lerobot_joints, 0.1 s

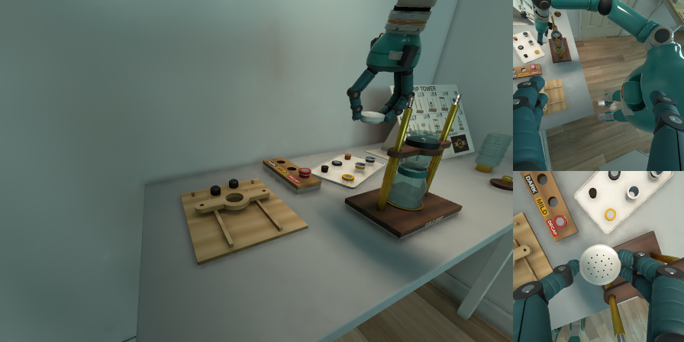R joints 79 61 -50 76 74 -88 124, 620 -329 981, 27 -3 -96, -7 -100 1, 45, tips 0 -31 146, 12 31 147, -12 32 146. L joints 112 55 -29 77 -49 107 -100, 380 85 1381, -16 -67 -72, -98 5 17, 126, tips 0 75 145, 12 -74 147, -12 -74 147. Torso joints 467. Base. Head -9 24. Camera 199 -14 1051, 90 -14 -41, -15 -99 0
{"right_j1.pos": 79.2, "right_j2.pos": 61.4, "right_j3.pos": -49.8, "right_j4.pos": 76.4, "right_j5.pos": 73.9, "right_j6.pos": -87.8, "right_j7.pos": 123.8, "right_grip.pos": 36, "right_thumb_x.pos": 0.0, "right_thumb_y.pos": -30.7, "right_thumb_z.pos": 145.5, "right_index_x.pos": 11.5, "right_index_y.pos": 30.9, "right_index_z.pos": 146.8, "right_middle_x.pos": -11.5, "right_middle_y.pos": 32.0, "right_middle_z.pos": 146.4, "left_j1.pos": 112.1, "left_j2.pos": 54.8, "left_j3.pos": -28.6, "left_j4.pos": 76.9, "left_j5.pos": -48.8, "left_j6.pos": 106.8, "left_j7.pos": -100.4, "left_grip.pos": 100, "left_thumb_x.pos": 0.0, "left_thumb_y.pos": 75.1, "left_thumb_z.pos": 145.4, "left_index_x.pos": 11.5, "left_index_y.pos": -74.1, "left_index_z.pos": 146.5, "left_middle_x.pos": -11.5, "left_middle_y.pos": -74.1, "left_middle_z.pos": 146.5, "t1.pos": 467.4, "forward.pos": 0.0, "left.pos": 0.0, "turn_left.pos": 0.0, "pan.pos": -8.6, "tilt.pos": 24.0}

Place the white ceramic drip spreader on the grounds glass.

{"right_j1.pos": 78.7, "right_j2.pos": 65.3, "right_j3.pos": -48.3, "right_j4.pos": 77.1, "right_j5.pos": 75.1, "right_j6.pos": -91.7, "right_j7.pos": 130.0, "right_grip.pos": 24, "right_thumb_x.pos": 0.0, "right_thumb_y.pos": -23.5, "right_thumb_z.pos": 144.3, "right_index_x.pos": 11.5, "right_index_y.pos": 24.4, "right_index_z.pos": 145.8, "right_middle_x.pos": -11.5, "right_middle_y.pos": 27.8, "right_middle_z.pos": 145.9, "left_j1.pos": 112.1, "left_j2.pos": 54.8, "left_j3.pos": -28.6, "left_j4.pos": 77.0, "left_j5.pos": -48.8, "left_j6.pos": 106.8, "left_j7.pos": -100.4, "left_grip.pos": 100, "left_thumb_x.pos": 0.0, "left_thumb_y.pos": 75.2, "left_thumb_z.pos": 145.4, "left_index_x.pos": 11.5, "left_index_y.pos": -74.1, "left_index_z.pos": 146.5, "left_middle_x.pos": -11.5, "left_middle_y.pos": -74.1, "left_middle_z.pos": 146.5, "t1.pos": 467.5, "forward.pos": -0.1, "left.pos": 0.1, "turn_left.pos": 0.0, "pan.pos": -8.6, "tilt.pos": 24.0}
